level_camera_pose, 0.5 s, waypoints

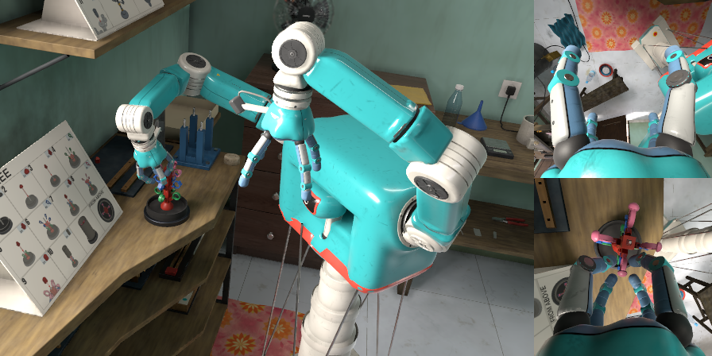R -217 713 1209, 21 91 35, 54 19 -82, 28, tips 0 -21 124, 20 0 123, 0 21 123, -21 0 124. L 69 419 759, 0 100 0, -52 0 86, 126, tips 0 73 123, 73 0 123, 0 -73 123, -73 0 123. Base. Camera 1679, 5 49 87, 99 -10 0
R446678552521591535554519418028t500500500i500500500m500500500r500500500 L517605440500600500448500586126t500500500i500500500m500500500r500500500 B500500500

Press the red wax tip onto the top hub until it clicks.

R439671555520592533543522412037t500495500i505500500m500504500r496500500
